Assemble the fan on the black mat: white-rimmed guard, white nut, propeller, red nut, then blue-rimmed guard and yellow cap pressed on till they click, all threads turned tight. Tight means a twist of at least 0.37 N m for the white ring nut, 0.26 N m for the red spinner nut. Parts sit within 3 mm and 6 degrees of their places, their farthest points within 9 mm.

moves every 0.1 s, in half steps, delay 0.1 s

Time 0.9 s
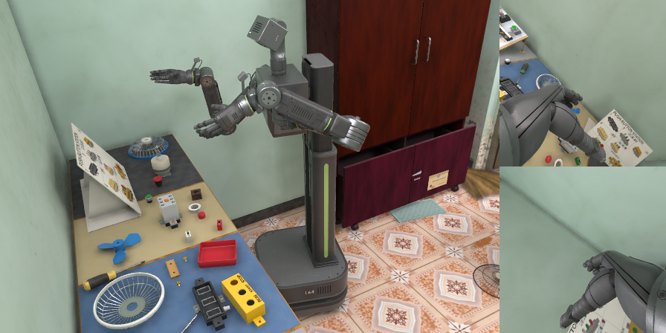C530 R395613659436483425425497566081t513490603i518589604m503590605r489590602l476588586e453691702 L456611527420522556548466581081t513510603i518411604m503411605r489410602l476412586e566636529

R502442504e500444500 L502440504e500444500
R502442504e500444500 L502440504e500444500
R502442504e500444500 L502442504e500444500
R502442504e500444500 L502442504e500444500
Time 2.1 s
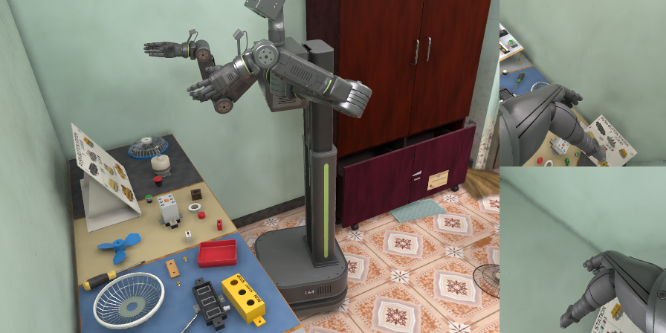C530 R395585658436483425425497566081t513490603i518589604m503590605r489590602l476588586e453663701 L456583527420522556548466581081t513510603i518411604m503411605r489410602l476412586e565607529

R502444504e500446500 L502444504e500444500
R502450504e504450500 L502450504e502448501
R503458502e511456505 L503458502e507450504
R503470502e510468504 L503470502e505462503
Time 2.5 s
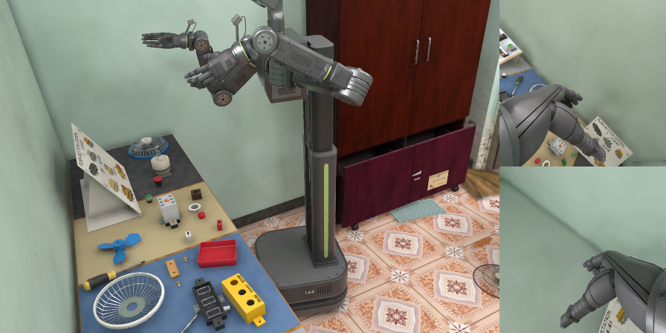C530 R395575659436483425425497566081t513490603i518589604m503590605r489590602l476588586e453654701 L456573527420522556548466581081t513510603i518411604m503411605r489410602l476412586e565598529

hold
hold
hold
R501498503 L501496503
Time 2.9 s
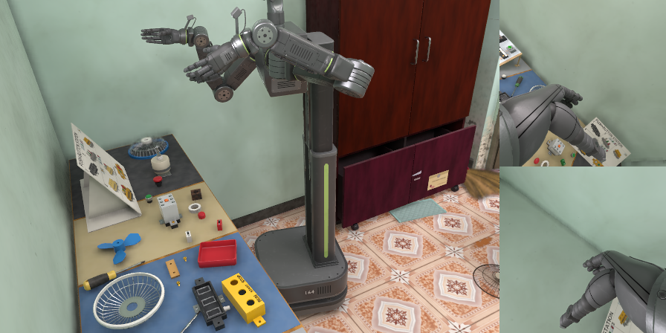C530 R395572659436483425425497566081t513490603i518589604m503590605r489590602l476588586e454650702 L456570527420521556548466581081t513510603i518411604m503411605r489410602l476412586e566594530

B500502500
B500508502
B500516503
B500524505
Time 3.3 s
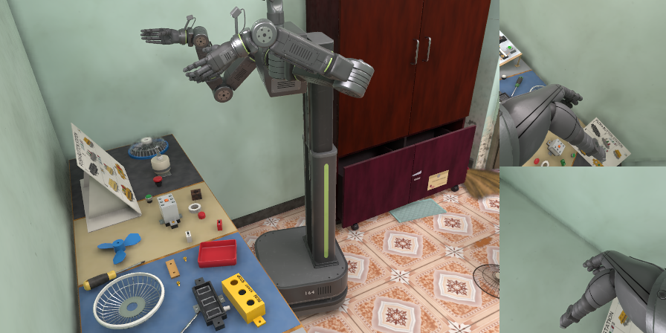C530 R395572658436483425425497566081t513490603i518589604m503590605r489590602l476588586e454650700 L456570526420522556547466581081t513510603i518411604m503411605r489410602l476412586e566593528

B500532506
B501539508
B501545509
B500550510
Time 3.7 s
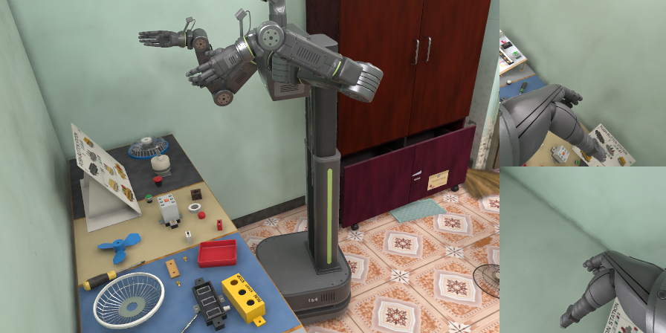C530 R396572642437483424423497564081t513490603i518589604m503590605r489590602l476588586e455650686 L460570511419522554546466582081t513510603i518411604m503411605r489410602l476412586e570593516

B500554511
B500557511
B500559512
B500561512
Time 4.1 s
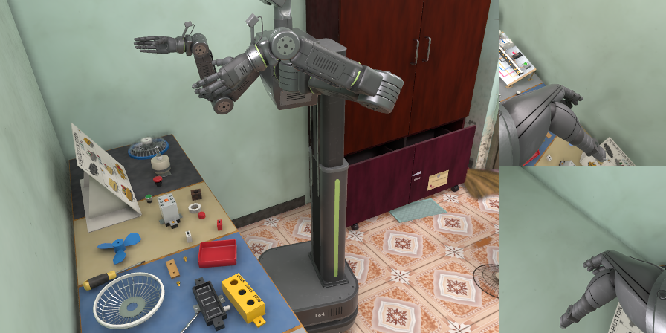C530 R399572614440483422421497562081t513490603i518589604m503590605r489590602l476588586e456650660 L467570486417522552543466583081t513510603i518411604m503411605r489410602l476412586e577593494

B501561512
B501559512
B500557512
B500554511
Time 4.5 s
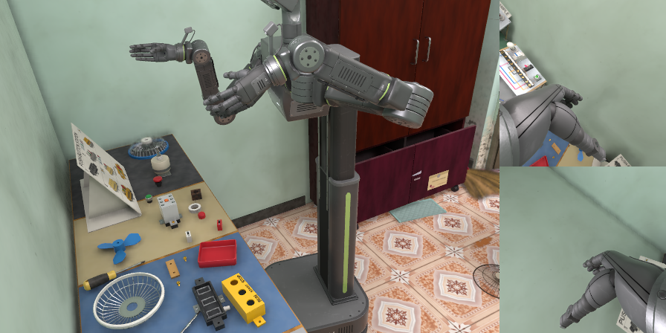C530 R404572582443484420419497559081t513490603i518589604m503590605r489590602l476588586e459650631 L477570456415521549540466585081t513510603i518411604m503411605r489410602l476412586e586593469

B500550510
B500544509
B500538507
B501531506
